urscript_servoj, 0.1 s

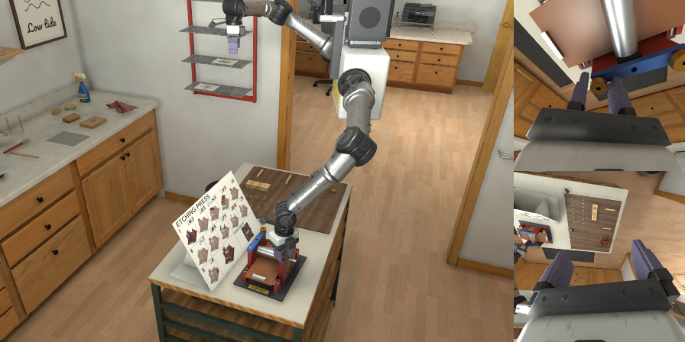R joints 122 21 -99 79 -62 98 -122, 544 -87 699, 0 0 -100, 0 -100 0, 94. L joints 50 84 -99 81 94 -41 -58, 306 646 158, 1 0 -100, -81 -59 0, 33. Torso joints 749. Base. Camera 345 1841 1195, 4 -86 -50, -100 -5 1
servoj([2.1234, 0.3728, -1.7329, 1.3832, -1.0750, 1.7125, -2.1380]) # right
rq_move(0) # right
servoj([0.8663, 1.4577, -1.7247, 1.4208, 1.6380, -0.7090, -1.0073]) # left
rq_move(165) # left
set_torso([0.749])
set_base([0.000, 0.000, 0.0000])

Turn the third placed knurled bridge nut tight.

servoj([0.8515, 1.4586, -1.7083, 1.4231, 1.6298, -0.7093, -0.5566]) # left
set_base([0.000, 0.000, 0.0001])
